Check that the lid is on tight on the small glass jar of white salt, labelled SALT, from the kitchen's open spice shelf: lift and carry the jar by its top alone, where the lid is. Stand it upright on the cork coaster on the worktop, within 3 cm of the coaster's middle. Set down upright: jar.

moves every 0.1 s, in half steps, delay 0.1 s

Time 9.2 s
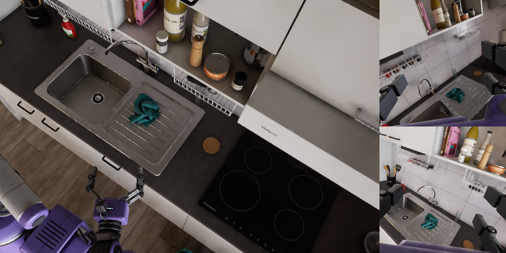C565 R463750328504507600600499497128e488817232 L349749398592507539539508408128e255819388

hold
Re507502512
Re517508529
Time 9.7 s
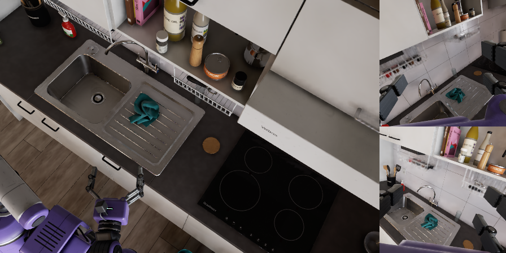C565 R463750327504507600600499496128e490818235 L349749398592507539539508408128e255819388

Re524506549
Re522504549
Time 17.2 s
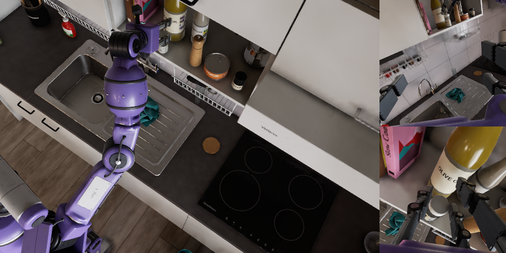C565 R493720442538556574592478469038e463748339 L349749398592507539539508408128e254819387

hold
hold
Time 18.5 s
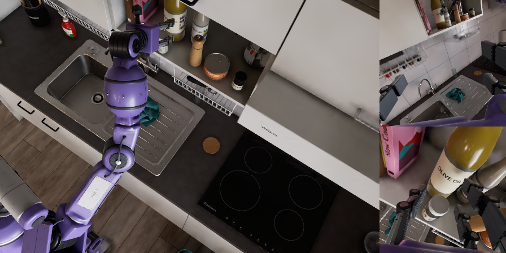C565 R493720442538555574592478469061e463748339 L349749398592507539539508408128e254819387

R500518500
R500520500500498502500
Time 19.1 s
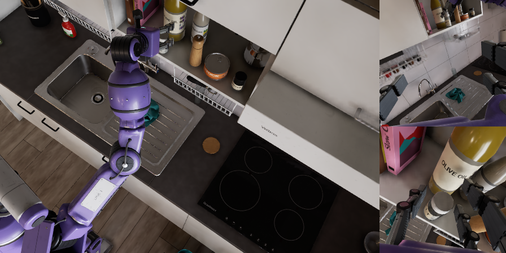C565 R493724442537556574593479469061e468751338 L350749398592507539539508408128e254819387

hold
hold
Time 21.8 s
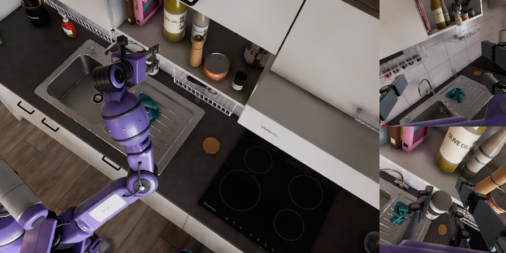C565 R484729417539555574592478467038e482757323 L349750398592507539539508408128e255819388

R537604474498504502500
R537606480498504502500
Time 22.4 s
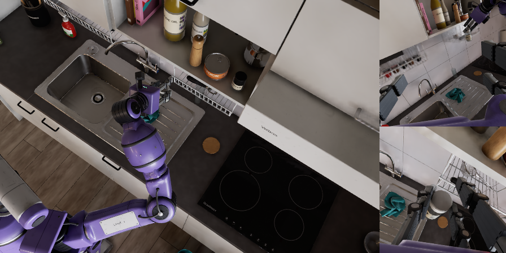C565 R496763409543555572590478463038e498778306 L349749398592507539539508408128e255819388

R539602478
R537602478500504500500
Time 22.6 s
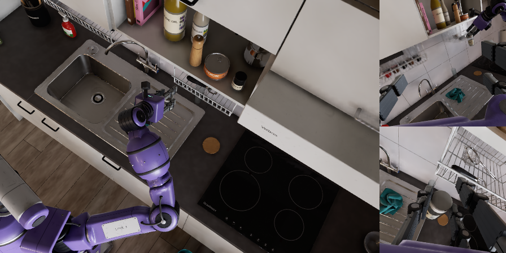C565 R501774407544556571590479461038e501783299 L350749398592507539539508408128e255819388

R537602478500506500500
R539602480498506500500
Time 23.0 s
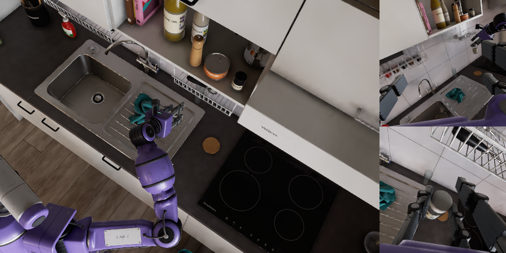C565 R509797403546556569588478458038e503793287 L349749398592507539539508408128e255819388

R546600492500504500500
R548600496500504500500
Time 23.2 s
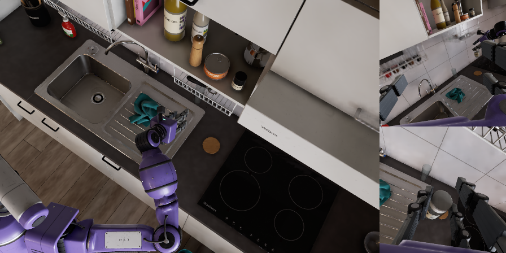C565 R514808402547556568588478457038e504797282 L349749398592507539539508408128e255819388

R550598500500506500500e501534482
R554596507500506500500e500534494
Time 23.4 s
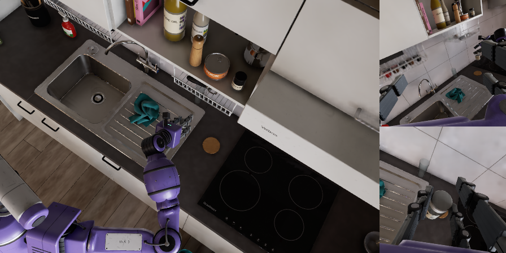C565 R519819402548556567587478456038e504802279 L349749398592507539539508408128e255819388

R557594511
R559590517500504500500
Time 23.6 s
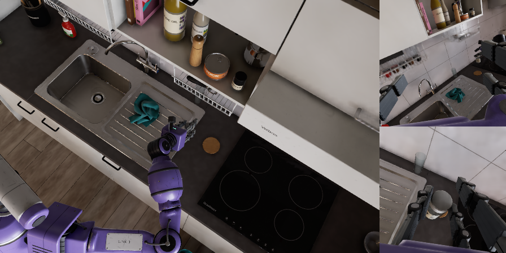C565 R526829403550556566586479454038e504806279 L349749398592507539539508408128e255819388

R561594521498506500500
R563588527500506500500
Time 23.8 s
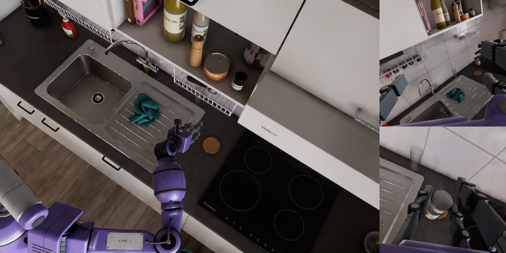C565 R532840405550556565585479453038e504810280 L349750398592507539539508408128e254819387

R564584531
R564584531500504498500
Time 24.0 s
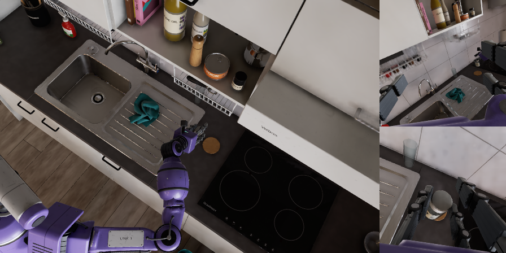C565 R539849408551557565585479451038e503816283 L350749398592507539539508408128e254819387

R564580531500504498500e492542544
R557574529500504500500e492536544
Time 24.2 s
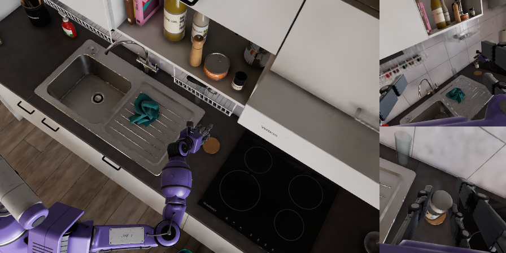C565 R546859411552557564584478450038e502821287 L350749398592507539539508408128e254819387

R551562526502504500500e490532543
R535542518e492522532
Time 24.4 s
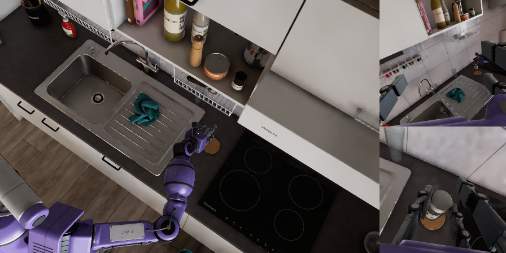C565 R552867414553557563583479449038e502825292 L350750398592507539539508408128e255819388

R521522511e493512522
R508510506500502500500e497506512
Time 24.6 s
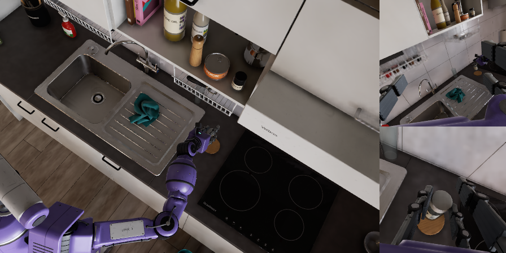C565 R556871416553556563583479449038e500828296 L350749398592507539539508408128e255819388

hold
hold
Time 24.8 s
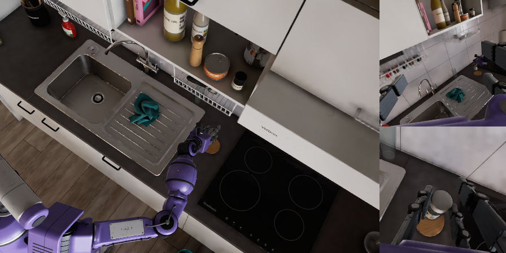C565 R557872417554556563583479448038e500829297 L349749398592507539539508408128e254819388

hold
hold
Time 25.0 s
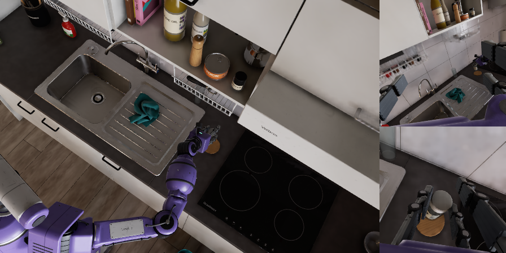C565 R557872417554556563583479448038e500829297 L350749398592507539539508408128e255819388

R500500500
R502504500
R504512496
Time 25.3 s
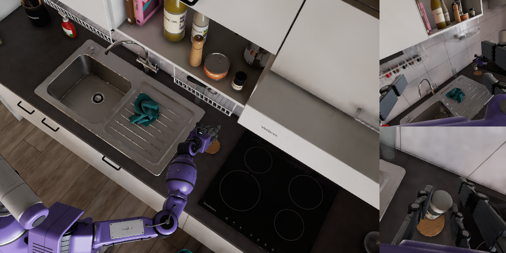C565 R557872417554556563583479448038e500829297 L349749398592507539539508408128e255819388

R508526490500500498500
R513544485
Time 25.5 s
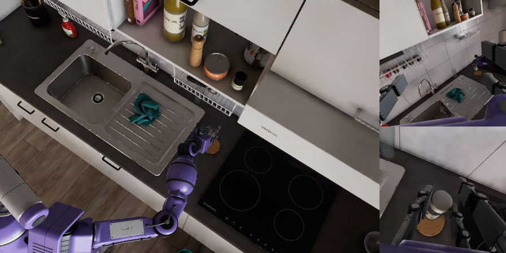C565 R557874416554556563583479448038e500829297 L349750398592507539539508408128e255819388

R515552485
R513550487
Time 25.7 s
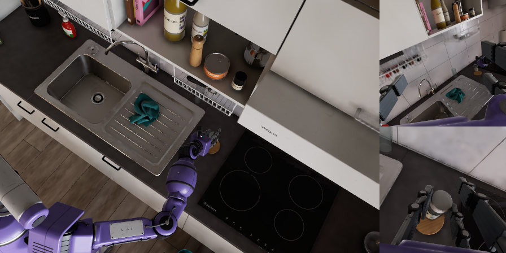C565 R559881414554556563583478448038e499833296 L350750398592507539539508408128e255819388

R506540494
R502528498
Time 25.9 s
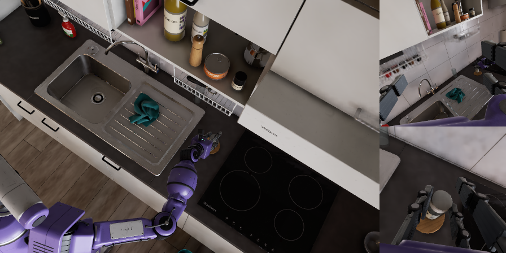C565 R560885413554556563583478448038e499834296 L350749398592507539539508408128e255819388

R500514498
hold
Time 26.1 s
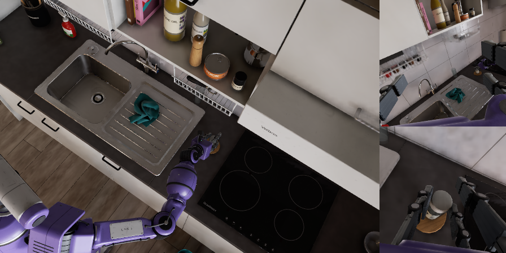C565 R560887413554556563582478448038e498836297 L349749398592507539539508408128e255819388

hold
R500502500
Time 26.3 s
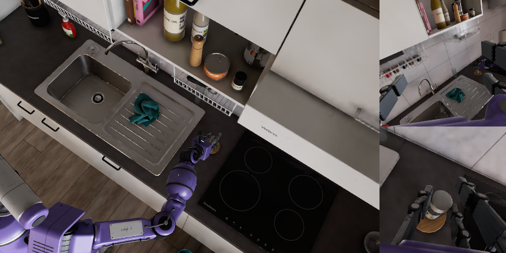C565 R560887413555555563582478448038e498837297 L349750398592507539539508408128e255819388

hold
R500502500500500500522
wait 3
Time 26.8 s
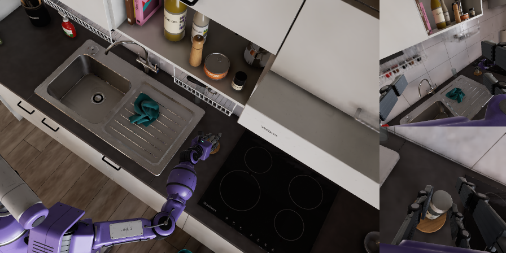C565 R560887413555555563582478448038e498837297 L349750398592507539539508408128e255819388

hold
hold
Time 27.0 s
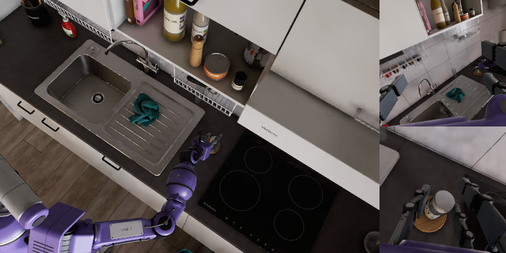C565 R560888413555555563582478448057e498837297 L350750398592507539539508408128e255819388

hold
hold
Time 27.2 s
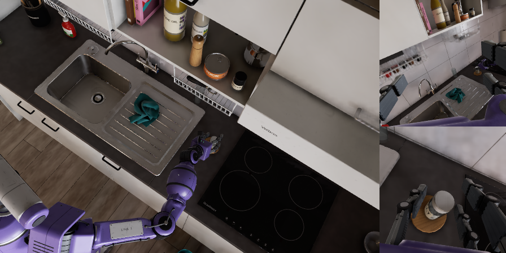C565 R560888413555555563582478448060e498837297 L349749398592507539539508408128e255819388

R498496496500500500530
R492490490
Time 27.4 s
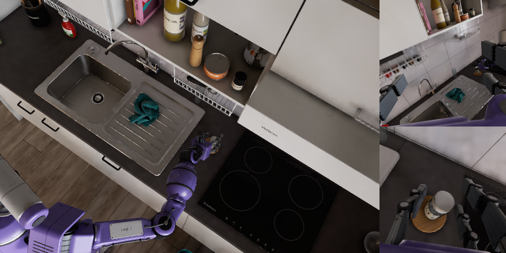C565 R560887413555555563582478448060e498837297 L349749398592507539539508408128e255819388

R483478479
R470462465
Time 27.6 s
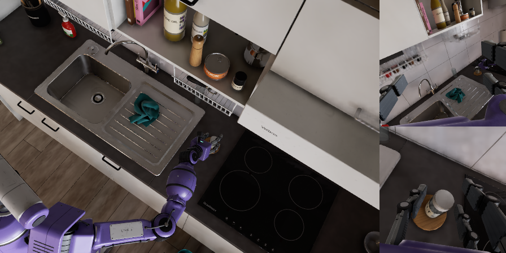C565 R559886412554555563582478448060e498836295 L350750398592507539539508408128e255819388

R460450454e515464437
R453442448
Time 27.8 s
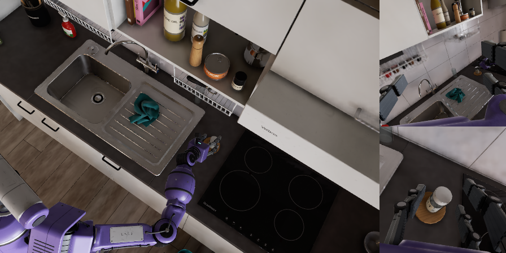C565 R555881407555555563582478448072e499835290 L350749398592507539539508408128e255819388

R453442446
R456448450
